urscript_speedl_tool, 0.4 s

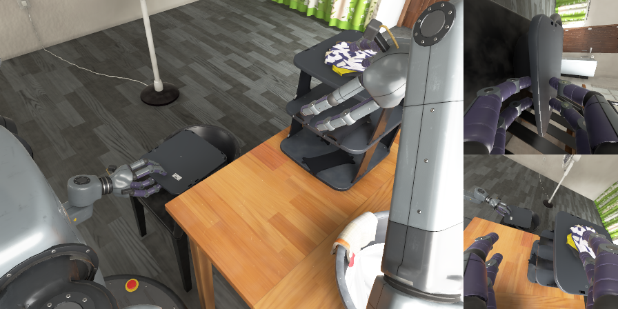R 214 362 544, -38 64 67, 60 -37 70, 151, tips 22 -87 176, 22 87 176, -22 87 176, -22 -87 176. L -262 904 774, 77 35 54, 29 -94 20, 30, tips 22 24 176, 22 -25 176, -22 -25 176, -22 26 176. Camera 1453, 0 72 70, 100 -1 0

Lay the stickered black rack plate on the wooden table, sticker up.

speedl(in_tool([0.000, 0.000, 0.000, 0.00, 0.00, 0.00]), a=5) # right
rq_move(0) # right
set_thumb([0.000, 0.000, 0.000]) # right
set_index([0.000, 0.000, 0.000]) # right
set_middle([0.000, 0.000, 0.000]) # right
set_ring([0.000, 0.000, 0.000]) # right
speedl(in_tool([-0.002, 0.010, 0.004, -0.02, 0.05, -0.01]), a=5) # left
rq_move(220) # left
set_thumb([0.000, 0.001, 0.000]) # left
set_index([0.000, 0.001, 0.000]) # left
set_middle([0.000, 0.001, 0.000]) # left
set_ring([0.000, 0.003, 0.000]) # left
